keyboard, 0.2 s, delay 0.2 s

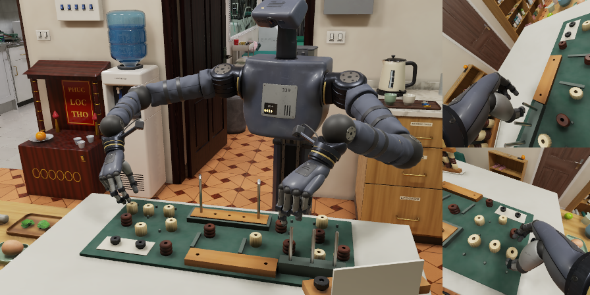R -280 559 1130, 40 91 -10, -24 0 -97, 49, tips 15 14 124, 24 78 126, 6 79 125, -10 40 66, -21 39 60. L 150 478 836, -7 100 -5, 80 8 59, 17, tips 15 -24 124, 15 -68 125, 6 -44 75, -10 -40 66, -22 -39 60. Base. Camera 630, -1 35 94, 100 2 0

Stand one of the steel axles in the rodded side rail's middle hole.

R> x1 L> x2 thumb 0 1 0 index 0 -1 0 middle 0 1 -1 ring 0 0 1 little 1 0 0
